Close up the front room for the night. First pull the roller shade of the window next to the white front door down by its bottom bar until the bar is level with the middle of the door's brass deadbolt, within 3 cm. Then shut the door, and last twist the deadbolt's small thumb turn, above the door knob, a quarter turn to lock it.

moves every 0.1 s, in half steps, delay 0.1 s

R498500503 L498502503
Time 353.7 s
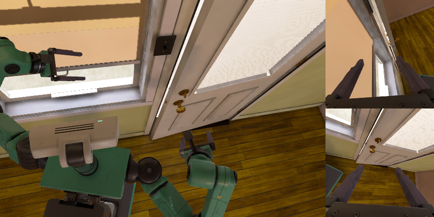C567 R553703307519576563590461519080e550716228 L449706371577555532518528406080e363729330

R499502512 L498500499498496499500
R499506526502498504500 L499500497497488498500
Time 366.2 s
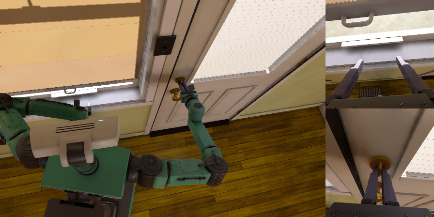C567 R560779399483549585598500519008e574725279 L431803370486571569598500520080e372735337

R496498502506498477500
R497498501508500467500
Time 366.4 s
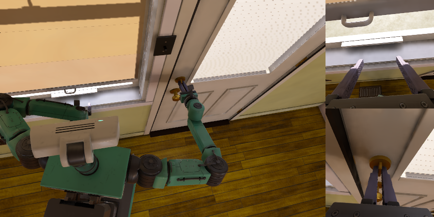C567 R560779399487549586598493520008e574725279 L431803370486570569598500520080e372735337

R497498501508500462500
R498498503507500461500
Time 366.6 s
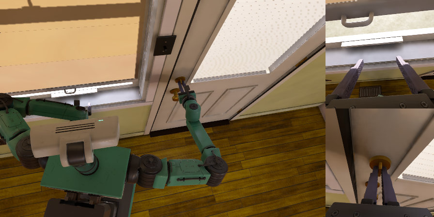C567 R560779399493548587596479519008e574726279 L431803370486571569598500520080e372735337

R498498503507500461500
R499498502508500460500
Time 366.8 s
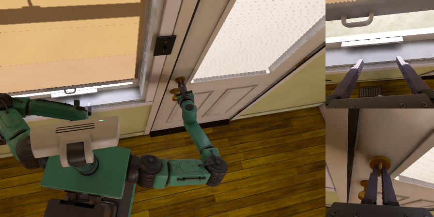C567 R560779399500546589592465518008e574726280 L431803370486570569598500520080e372735337

R499498502508500460500
R499498502508500462500e497516505
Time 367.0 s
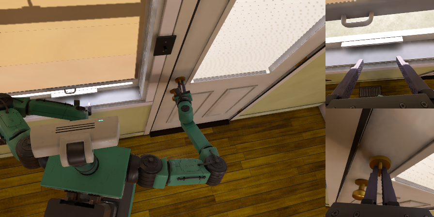C567 R560779399507543590586451517008e574727280 L431803370486571569598500520080e372735337

R499498502508500462500
R499498502508500462500
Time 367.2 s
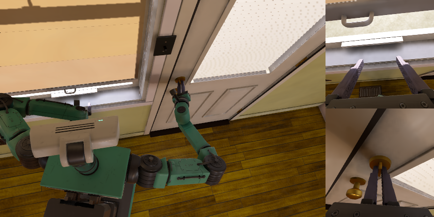C567 R560779399513539591578439515008e574729281 L431803370486571569598500520080e372735337

R499498502508500462500
R499498502507500461500
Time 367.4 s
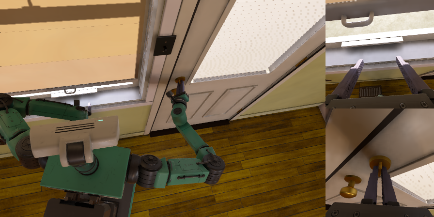C567 R560779399518534592569428514008e573730282 L431803370486571569598500520080e372735337

R499498502508500460500
R499496502510500461500
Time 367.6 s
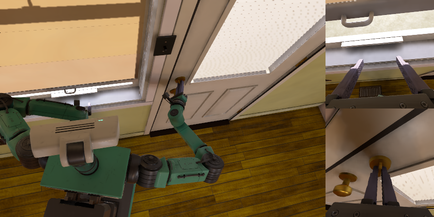C567 R560779399523529593557419511008e573732283 L431803370486571569598500520080e372735337

R499496502508500462500
R499496502508500462500
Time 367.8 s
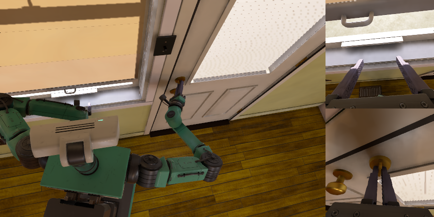C567 R560779399526523594545411509008e572734284 L431803370486571569598500520080e372735337

R499496502508500462500
R499496502508500462500
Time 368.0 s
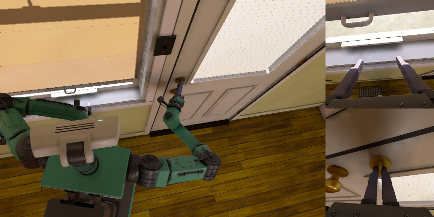C567 R560779399529516594532406506008e572736286 L431803370486571569598500520080e372735337

R499496502510500461500
R499496502510500461500
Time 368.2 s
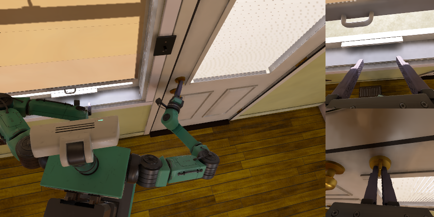C567 R560779399530509595518402504008e571738287 L431803370486571569598500520080e372735337

R499496502508500462500
R499496502507500468500
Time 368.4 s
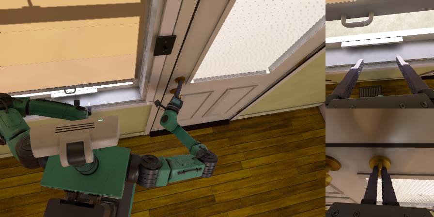C567 R560779399531502595504400501008e570740289 L431803370486571569598500520080e372735337

hold
hold
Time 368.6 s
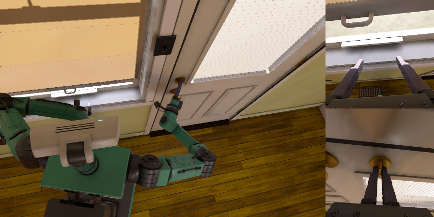C567 R560779399531500595499400500008e570740289 L431803370486571569598500520080e372735337

hold
hold
R499496502502500494522
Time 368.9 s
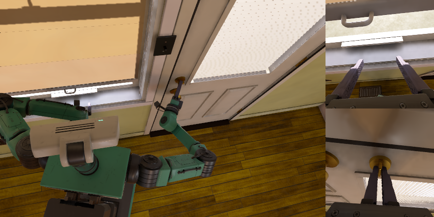C567 R560779399531500595499400500008e570740289 L431803370486571569598500520080e372735337

hold
hold
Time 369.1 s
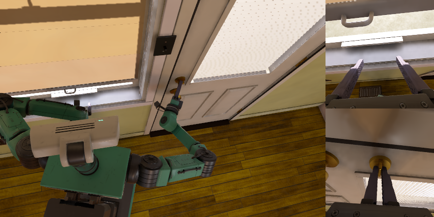C567 R560778399531499595498400500030e570740289 L431803370486571569598500520080e372735337

hold
R496502495501500498540
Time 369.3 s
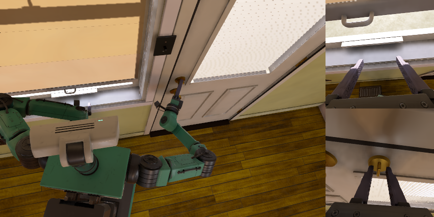C567 R560778399531498595497400499030e570740289 L431803370486571569598500520080e372735337

R492502483500500500540
R489500466500500500520
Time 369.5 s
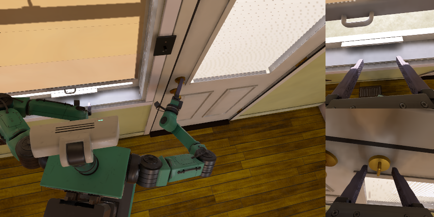C567 R560778398531498595497400499070e570740288 L431803370486571569598500520080e372735337

R490500447
R492500440
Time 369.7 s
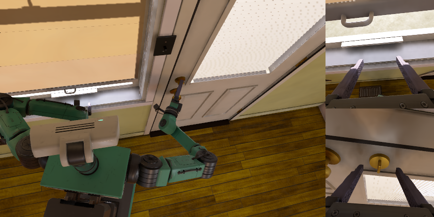C567 R559778392531498595497400499080e571738285 L431803370486571569598500520080e372735337

R497498440
R500500450
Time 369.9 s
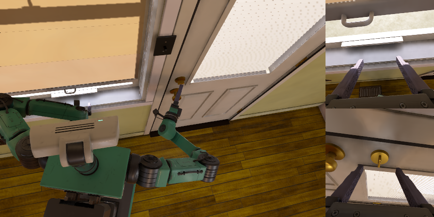C567 R558778386531498595497400499080e572736282 L431803370486571569598500520080e372735337

R503502463
R502500479
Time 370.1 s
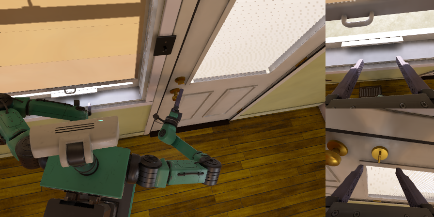C567 R559778381531498595497400499080e573734280 L431803370486570569598500520080e372735337

R499500490
hold
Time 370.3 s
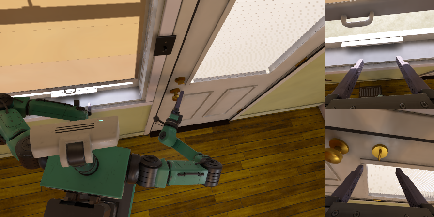C567 R559778380531498595497400499080e573734279 L431803370486570569598500520080e372735337

hold
R498498503
hold
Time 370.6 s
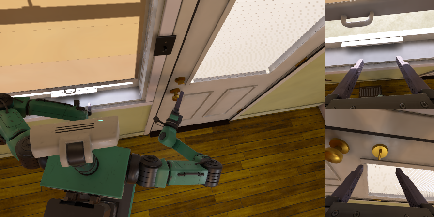C567 R559779380531498595497400499080e573734279 L431803370486571569598500520080e372735337

hold
hold
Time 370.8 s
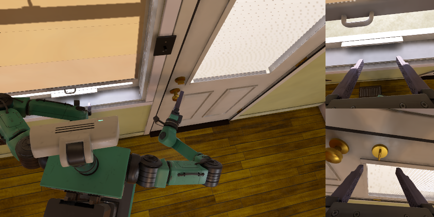C567 R559778380531498595497400499080e573734279 L431803370486571569598500520080e372735337

hold
hold
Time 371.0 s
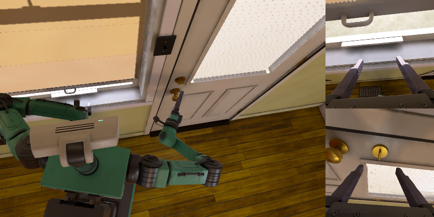C567 R559778380531498595497400499080e573734279 L431803370486571569598500520080e372735337

hold
hold
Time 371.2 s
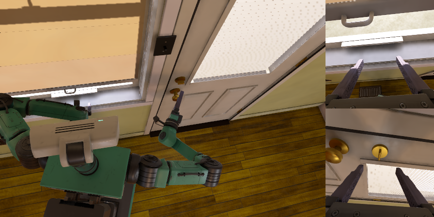C567 R559778380531498595497400499080e573734279 L431803370486571569598500520080e372735337

hold
hold
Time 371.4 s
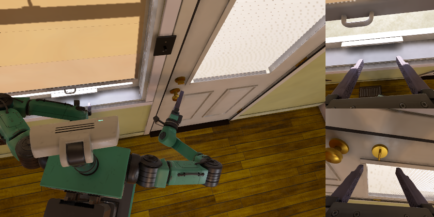C567 R559778380531498595497400499080e573734279 L431803370486571569598500520080e372735337

done
